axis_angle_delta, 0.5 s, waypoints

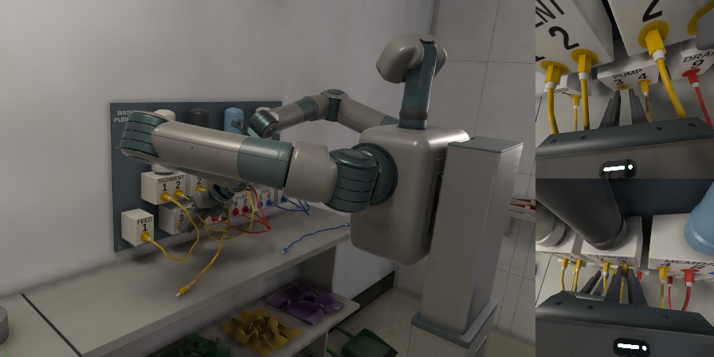R 638 79 220, 49 28 -83, 1 -95 -31, 14. L 640 196 103, 64 15 -75, 0 -98 -20, 19. Camera -341 969 590, 63 -74 -25, -75 -66 6

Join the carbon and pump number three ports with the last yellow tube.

right position: 0.7 0.0 0.0; rotation: 0.04 -0.94 -0.35 1.1; gripper: 0.0
left position: 0.1 0.0 -0.1; rotation: 0.15 0.99 0.00 0.5; gripper: 0.0
